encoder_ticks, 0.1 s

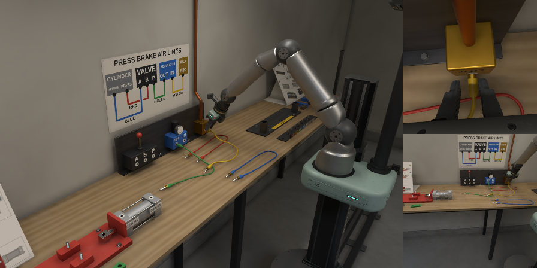R joints 90 37 2 100 -6 13 6, 53 -641 920, 1 -49 -87, -100 -1 0, 25. Torso joints 526. Camera 1304 294 1598, -71 -56 -42, -62 78 2
3074,2473,2070,3189,1985,2197,2111,25,526

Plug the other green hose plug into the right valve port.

3085,2429,2114,3230,1978,2201,2073,25,526
